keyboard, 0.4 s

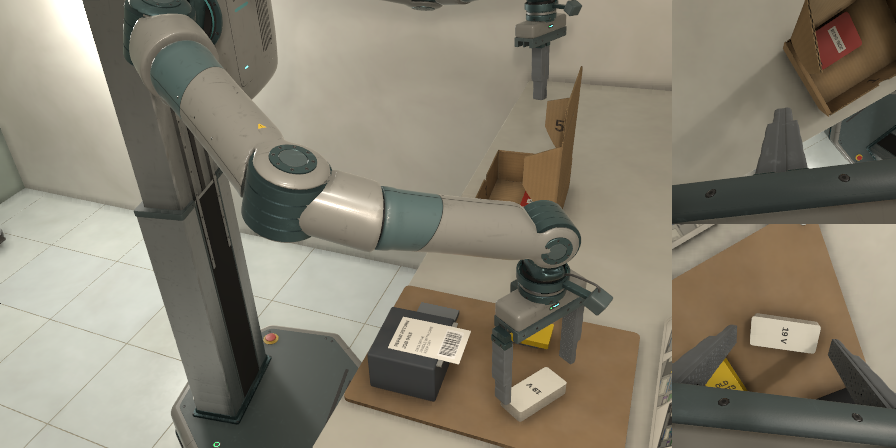R 225 778 717, 2 100 1, -85 2 -52, 121. L 400 648 1431, 2 99 -13, -74 -7 -67, 0. Base. Camera 843, -6 55 83, 100 10 0

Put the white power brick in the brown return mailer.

R> f35
